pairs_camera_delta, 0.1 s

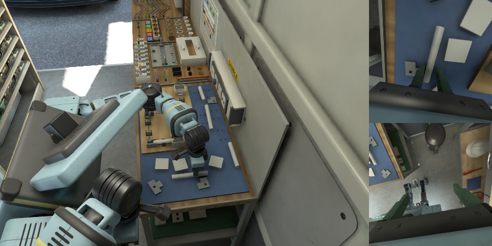R -127 272 667, -1 69 72, 14 71 -69, 110. L 43 194 1137, -1 70 72, -15 -71 69, 28. Base. Camera 1009, 1 -69 -72

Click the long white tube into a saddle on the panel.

R: position x=+0 y=+0 z=+0 | L: position x=+0 y=+3 z=+3 rotation rx=+0.0 ry=+0.1 rz=-0.1 | base forward=+0 left=+0 turn_left=+0.0
